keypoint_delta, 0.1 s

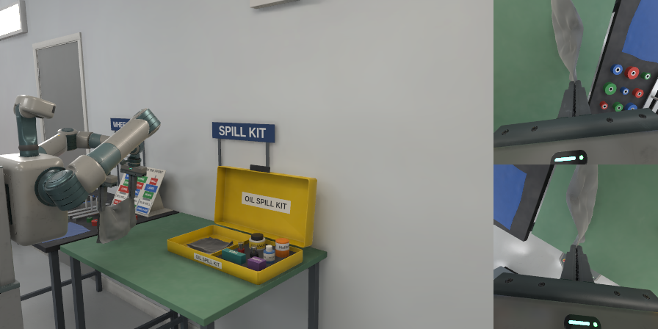R -686 497 1854, -14 99 6, 92 15 -35, 2. L -606 493 2073, -15 99 7, -92 -16 35, 2. Base. Camera 697, 0 16 99, 100 1 0

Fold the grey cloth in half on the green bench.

R470503511503498510492498507 L509502496506499510495498508 B500500500
